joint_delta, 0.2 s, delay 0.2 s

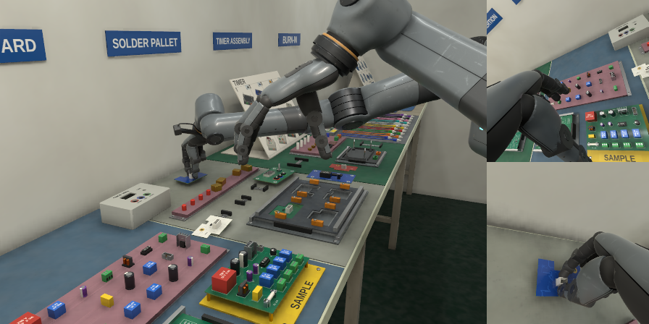R joints 58 30 -37 41 18 -77 79, 755 -389 29, 0 1 -100, 47 -88 -1, 0, tips 16 35 124, 24 57 125, 6 44 68, -13 40 60. L joints 54 64 -37 132 57 -95 68, 533 142 243, 0 0 -100, -100 0 0, 96, tips 17 13 122, 29 -106 123, 6 -107 125, -18 -107 121. Torso joints 589. Base. Camera 577 711 401, 3 -95 -30, -100 -3 -1

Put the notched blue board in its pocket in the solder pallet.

R502506506513500486495500t502506498i500497499m500500498r500502499
